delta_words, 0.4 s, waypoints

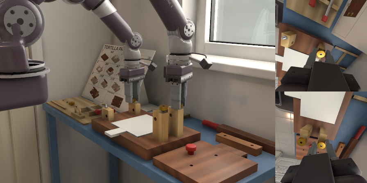R 124 263 913, -1 100 0, 50 1 87, 32. L -22 313 1162, 0 100 0, 64 0 77, 32. Base. Camera 409, 0 24 97, 100 1 0

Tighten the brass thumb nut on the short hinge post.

R right 0 ccw 7 close 32 L right 0 ccw 7 close 32 B500500500
